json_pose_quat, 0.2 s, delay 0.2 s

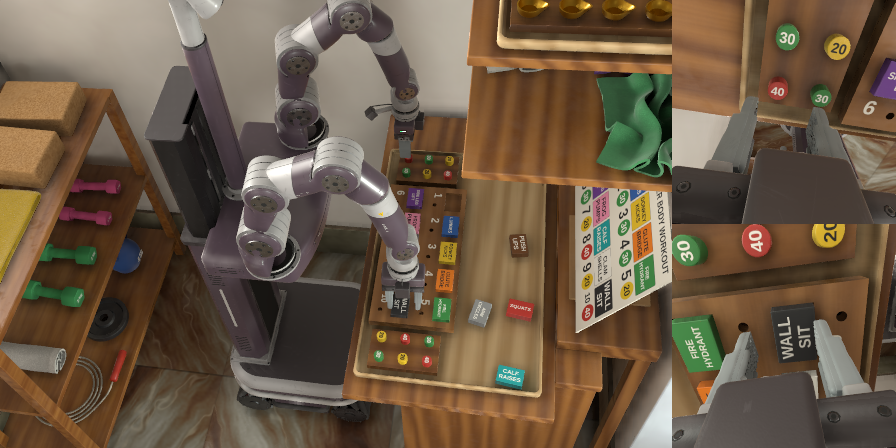R 357 -195 841, 0 -9 -100, -100 -6 1, 54. L 311 256 873, -1 -1 -100, 0 -100 1, 47. Base. Camera 514 -1093 2443, -18 56 -81, 98 17 -10
{"right": {"position": [0.357, -0.195, 0.841], "rotation": [0.033, 0.729, -0.683, 0.028], "gripper": 0.054}, "left": {"position": [0.311, 0.256, 0.873], "rotation": [0.004, 1.000, -0.001, -0.003], "gripper": 0.047}, "base": [0.000, 0.000, 0.000]}

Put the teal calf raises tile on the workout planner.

{"right": {"position": [0.440, -0.243, 0.841], "rotation": [0.024, 0.866, -0.498, 0.033]}, "left": {"position": [0.312, 0.256, 0.873]}}
